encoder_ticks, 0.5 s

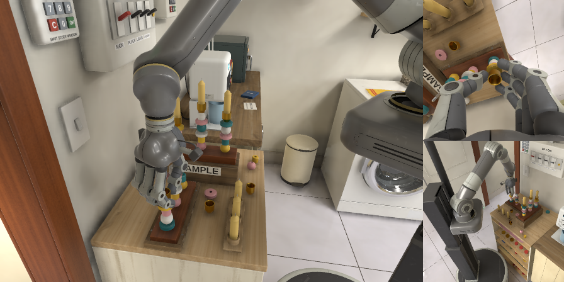R joints -39 48 21 95 -36 48 -47, 401 473 143, 0 0 -100, -26 97 0, 24, tips 0 -22 175, 30 16 176, 0 25 179, -30 16 177. Torso joints 891. Base. Camera -43 728 564, 65 -59 -48, -66 -75 2
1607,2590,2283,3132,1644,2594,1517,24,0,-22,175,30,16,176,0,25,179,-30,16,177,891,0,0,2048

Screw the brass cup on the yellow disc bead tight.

1491,2570,2130,3132,1820,2570,2118,9,0,-18,174,30,17,177,0,15,176,-30,16,177,891,0,0,2048
